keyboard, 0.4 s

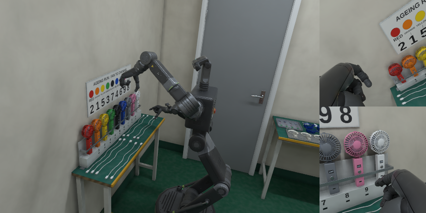R -4 866 1922, -74 66 -10, -41 -34 85, 72, tips 15 -12 123, 15 106 124, 6 44 74, -10 40 66, -21 39 60. L -144 417 1247, -4 100 8, 96 6 -26, 43, tips 15 -6 122, 16 -84 117, 6 -44 74, -10 -40 66, -21 -39 60. Base. Camera 1023, 3 38 92, 100 -7 0

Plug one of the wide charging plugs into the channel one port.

R> x1 L> a3 f82 w38 i7 q6 j4 x25 thumb 2 -15 -9 index 1 11 -3
